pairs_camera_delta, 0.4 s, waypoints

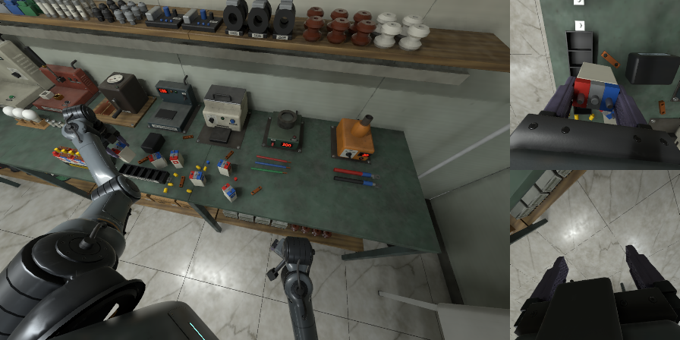R 116 328 650, 0 51 86, 80 52 -30, 94. L -636 -97 801, 0 48 88, 36 -82 45, 60. Base. Camera 1693, 0 -51 -86

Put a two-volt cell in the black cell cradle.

R: position x=+0 y=+0 z=+0 | L: position x=-61 y=+37 z=+27 rotation rx=-1.5 ry=-4.6 rz=-7.8 grip=-10 | base forward=+0 left=+0 turn_left=+0.0
